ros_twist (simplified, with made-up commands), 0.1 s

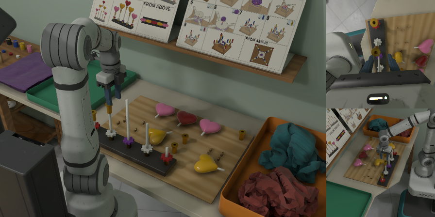R 384 102 1002, 0 -2 -100, 99 -13 1, 41. Base. Camera -497 -480 1685, 75 33 -57, 41 -91 2

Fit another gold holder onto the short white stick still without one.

twist: {linear: {x: 0.096, y: -0.127, z: -0.021}, angular: {x: 0.00, y: 0.06, z: -0.05}}
gripper: {position: 0.041}
cmd_vel: {linear: {x: 0.000, y: 0.000}, angular: {z: 0.00}}
